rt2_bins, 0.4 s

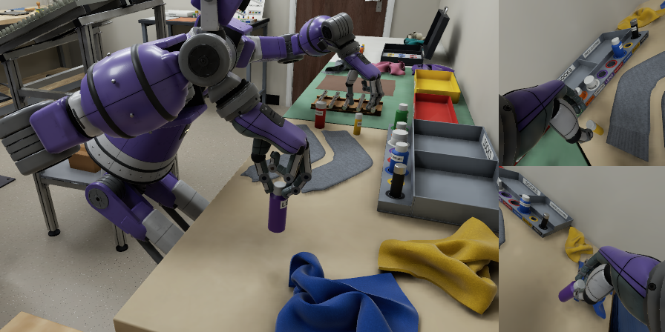R 376 -421 145, 0 0 -100, 100 7 0, 13, tips 15 31 124, 24 60 125, 6 58 125, -10 42 56. L 491 201 98, 0 0 -100, -91 41 0, 40, tips 15 -19 124, 24 -75 125, 7 -74 125, -10 -40 66. Base. Camera 473 -967 455, -23 86 -45, 97 26 0

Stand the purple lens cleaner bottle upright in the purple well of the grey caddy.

0 145 179 130 127 128 133 255 128 130 127 128 127 128 128 127 127 128 129 127 128 128 124 128 128 128 148 128 128 128 128 128 128 128 128 128 128 128 128 128 128 128
